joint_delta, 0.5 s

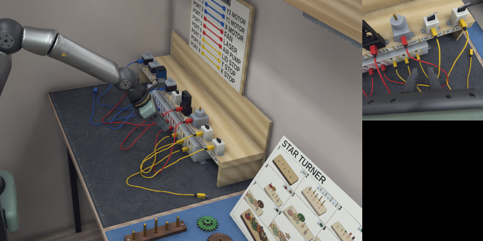R joints 78 20 -18 103 7 23 0, 0 -614 151, -9 -58 -81, -99 15 0, 22. Torso joints 435. Camera -1267 -195 1025, 79 -30 -54, -33 -94 4

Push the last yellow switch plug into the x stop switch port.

R680528564467554502395500
